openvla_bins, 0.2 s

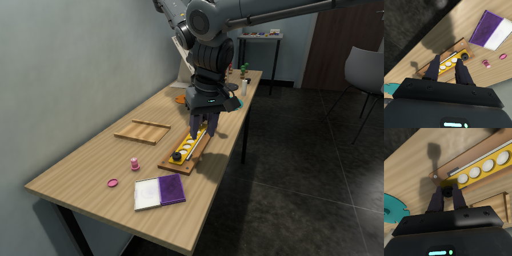R 35 -35 757, 3 86 50, -66 40 -64, 24. L 27 10 562, -8 80 59, -94 13 -31, 38. Base. Camera 408, -4 -86 -51

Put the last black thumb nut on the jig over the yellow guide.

128 128 128 128 128 128 50 114 135 132 129 67 78 104 128 128 128
